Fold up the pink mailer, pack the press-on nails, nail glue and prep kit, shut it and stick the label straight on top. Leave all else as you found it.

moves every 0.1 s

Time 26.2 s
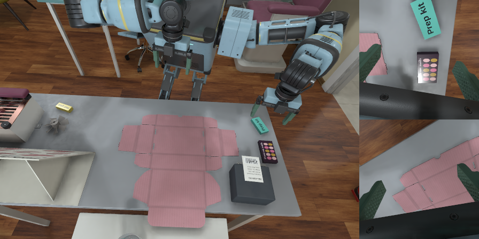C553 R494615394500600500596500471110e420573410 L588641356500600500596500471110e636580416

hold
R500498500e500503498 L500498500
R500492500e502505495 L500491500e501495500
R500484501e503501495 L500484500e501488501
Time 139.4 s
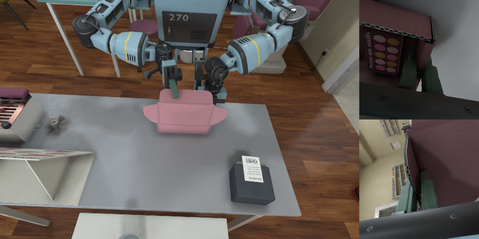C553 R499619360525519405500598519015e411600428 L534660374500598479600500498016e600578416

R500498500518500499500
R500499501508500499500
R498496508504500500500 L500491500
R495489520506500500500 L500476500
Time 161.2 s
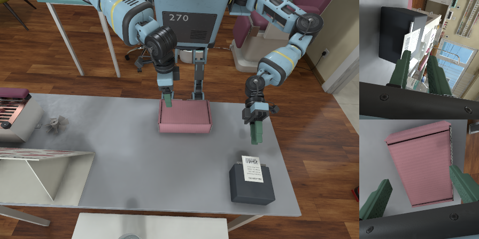C553 R492628371511599500498500600088e431557421 L568640328491528404497404472026e624590428

L495517495484501502500
L495518496484501502500
L494517494484501502500
L494514489488501501500
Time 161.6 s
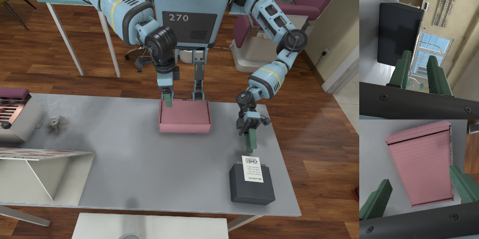C553 R492628371511599500498500600088e431557421 L565648325489505401499400495026e619606429

L495509483492500500500
L496504481496500500500e479506492
L497502483
L499498489
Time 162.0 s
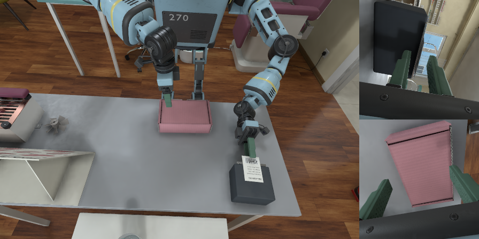C553 R492628371511599500498500600088e431557421 L564649317489500401499400500026e610610426

L500500496500500500500
hold
L500500501500500500474
hold
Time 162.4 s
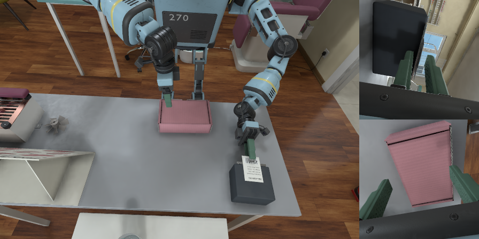C553 R492628371511599500498500600088e431557421 L564649317489500401499400500012e610610426

L500500500
hold
L500500499501500500500
L500496498505500500500
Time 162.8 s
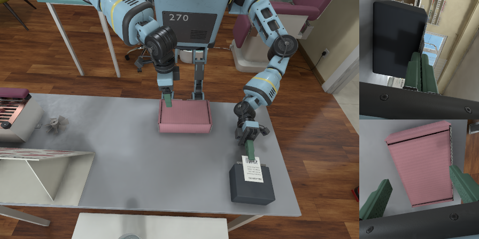C553 R492628371511599500498500600088e431557421 L564649317489501401499400499000e610610426

L500491496509500499500
L499487494513500498500
L499486491515500498500
L498484492512500499500
